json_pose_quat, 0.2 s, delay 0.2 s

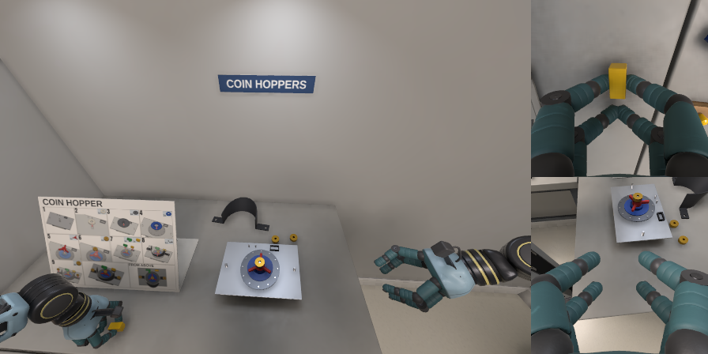R 286 -301 227, 20 76 -62, 97 -26 0, 38, tips 19 -27 131, 19 27 131, -19 27 131, -19 -27 131. L 318 403 28, 0 0 -100, -100 6 0, 9, tips 19 11 130, 19 -14 131, -19 -6 129, -19 3 129. Base. Camera 137 -9 663, 77 -8 -63, -11 -99 0
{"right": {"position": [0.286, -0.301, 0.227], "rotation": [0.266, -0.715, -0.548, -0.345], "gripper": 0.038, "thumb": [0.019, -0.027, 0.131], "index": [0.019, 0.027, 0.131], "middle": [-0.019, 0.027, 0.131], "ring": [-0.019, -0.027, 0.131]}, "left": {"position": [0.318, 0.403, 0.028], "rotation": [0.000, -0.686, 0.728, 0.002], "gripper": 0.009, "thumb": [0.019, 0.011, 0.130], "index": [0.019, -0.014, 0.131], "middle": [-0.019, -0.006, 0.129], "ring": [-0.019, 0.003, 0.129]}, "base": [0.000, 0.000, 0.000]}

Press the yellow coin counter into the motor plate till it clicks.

{"right": {"thumb": [0.019, -0.026, 0.131], "middle": [-0.019, 0.028, 0.131], "ring": [-0.019, -0.028, 0.130]}, "left": {"position": [0.330, 0.372, 0.093], "rotation": [0.001, -0.683, 0.731, 0.001], "gripper": 0.000, "thumb": [0.019, -0.017, 0.113], "index": [0.019, 0.028, 0.100], "middle": [-0.019, 0.029, 0.100], "ring": [-0.019, -0.032, 0.099]}}
